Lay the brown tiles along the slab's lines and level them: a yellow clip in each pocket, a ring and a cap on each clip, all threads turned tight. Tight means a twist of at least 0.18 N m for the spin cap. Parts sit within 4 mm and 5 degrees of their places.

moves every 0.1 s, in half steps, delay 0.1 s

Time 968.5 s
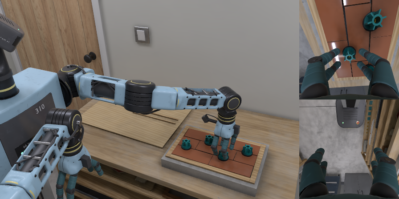C532 R440658395500600500547500588112t519434631i519566631m481566631r481434631e416612323 L556687458500600499558501581046t519532631i519470631m481470631r481530631e483615442

L496444500e497496494
L497468501e498532492
Re501502498 Le497566494
Le497578501
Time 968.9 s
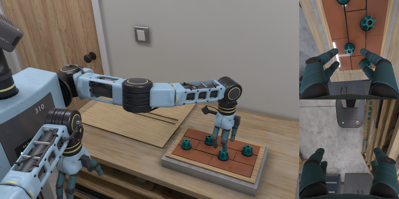C532 R440658395500600500547500588112t519434631i519566631m481566631r481434631e416612323 L556678458500600499558501581050t519533631i519467631m481467631r481533631e482613441

Le498584511
Le498584520
Le500580528
Le502572536
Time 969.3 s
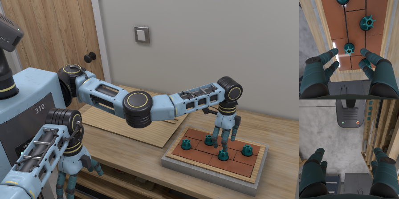C532 R440658395500600500547500588112t519434631i519566631m481566631r481434631e416612323 L556678459500600500558501581050t519533631i519467631m481467631r481533631e482626441

Le504566544
Le506562554
L497500501e506556561
Le507548567
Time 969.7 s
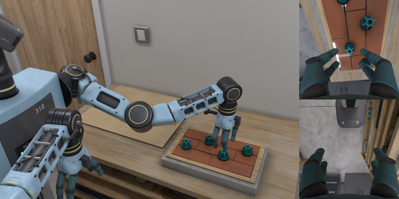C532 R440658395500600500547500588112t519434631i519566631m481566631r481434631e416612323 L556678458500600500558500581050t519533631i519467631m481467631r481533631e482638447

Le509540572
Le511530573
Le511522576
Lt500502500i500497500m500497500r500503500e512512579
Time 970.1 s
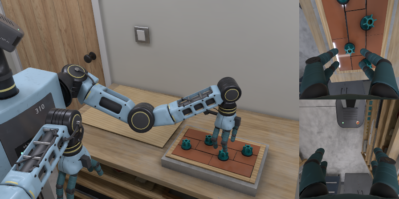C532 R440658395500600500547500588112t519434631i519566631m481566631r481434631e416613323 L556678458500600500559500581050t519533631i519467631m481467631r481533631e483646458

L493480505498500496500t500514500i500486500m500486500r500514500e515502606
L480462507t500525500i500474500m500474500r500526500e517484637
L455448511t500529500i500470500m500470500r500530500e513470658
L422450515496498502500e498464663
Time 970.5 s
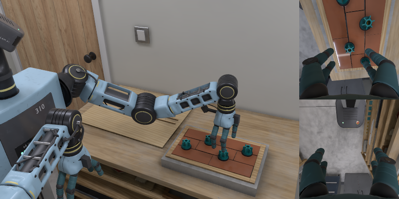C532 R441658395500600500547500588112t519434631i519566631m481566631r481434631e416612323 L555675458502600501559498581084t519551632i519451632m481451632r481549632e485647474

L398452517e483462652
L386450517e474462633
L391452516t500501500e472460608
L409458514498500503500e474464580
